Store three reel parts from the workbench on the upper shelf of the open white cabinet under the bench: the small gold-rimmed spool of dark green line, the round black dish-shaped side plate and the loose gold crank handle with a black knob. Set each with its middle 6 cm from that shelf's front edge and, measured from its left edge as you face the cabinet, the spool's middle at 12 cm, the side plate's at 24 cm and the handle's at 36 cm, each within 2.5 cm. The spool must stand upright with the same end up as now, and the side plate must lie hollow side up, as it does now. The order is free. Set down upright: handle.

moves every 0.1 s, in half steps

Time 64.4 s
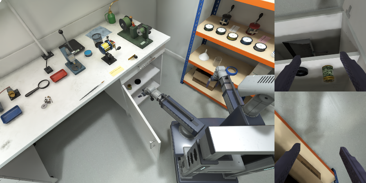C554 R660814482500600500400500501080e660752457 L484805460464584541425500434079e522752416

R500440500e500454500 L500444500e501454499
R500438500e500454500 L500442500e501454499
R500440500e500454500 L501444501e500454500
R500440500e500454500 L501446501e500454500
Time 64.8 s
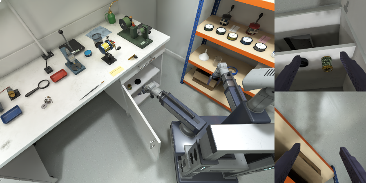C554 R660804482500600500400500501080e660742457 L484794461464584541425500434079e523742416

R500440500e500454500 L500446500e500454500
R500440500e500454500 L500446500e499454499
R500440500e500454500 L500444500e500454497
R500438500e500454500 L500444500e501454499
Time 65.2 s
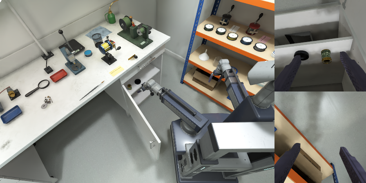C554 R660795482500600500400500501080e660732457 L484785461464584541425500434079e522732416

R500438500e500454500 L501444499e501454499
R500438500e500454500 L501442499e501454499
R500440500e500454500 L500446500e500454500
R500440500e500454500 L500446500e499454501
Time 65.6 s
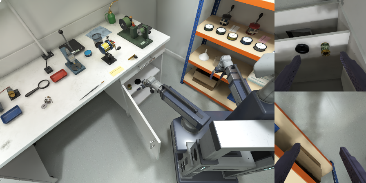C554 R660785482500600500400500501080e660722457 L484774461464584541425500434079e523722416

R501440499e500454500 L500444500e500454500
R503438500e500454500 L500444500e501454499
R501438501e500454500 L500442500e501454499
R500438500e500454500 L501444501e501454499
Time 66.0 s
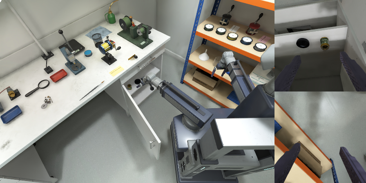C554 R660775482500600500400500501080e660712457 L484765461464584541425500434079e523712416

R500438500e500454500 L501444501e501454499
R500438500e500454500 L500444500e500454500
R500440500e500454500 L501446499e499454499
R500440500e500454500 L501446499e499454499
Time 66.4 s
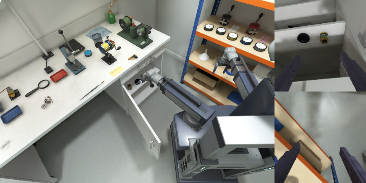C554 R660765482500600500400500501080e660702457 L484755461464584541425500434079e523702416

R500438500e500454500 L500444500e500454500
R500440500e500454500 L500444500e500454500
R501440499e500454500 L500444500e500454500
R501440499e500454500 L500446500e500454500
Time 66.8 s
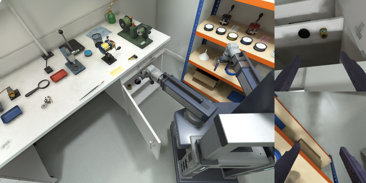C554 R660755482500600500400500501080e660692457 L484745461464584541425500434079e523692416

R501440501e500454500 L500446500e500454500
R501440501e500454500 L500444500e501454499
R500440500e500454500 L501444501e501454499
R500440500e500454500 L501446501e500454500
